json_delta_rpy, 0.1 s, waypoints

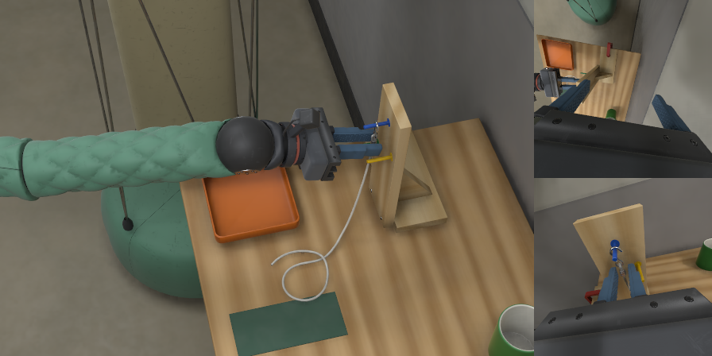R 580 283 199, -5 96 -26, 100 6 1, 19. L 459 448 433, 0 0 -100, 0 100 0, 110. Camera 1399 0 1324, -57 8 -82, 16 99 -2

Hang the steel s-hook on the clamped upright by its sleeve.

{"right": {"position": {"x": -1.3, "y": 0.3, "z": 1.5}, "rotation": {"roll": -0.1, "pitch": 0.3, "yaw": -0.2}}, "left": {"position": {"x": 0.3, "y": 0.0, "z": -0.1}, "rotation": {"roll": 0.0, "pitch": -0.1, "yaw": 0.0}}}
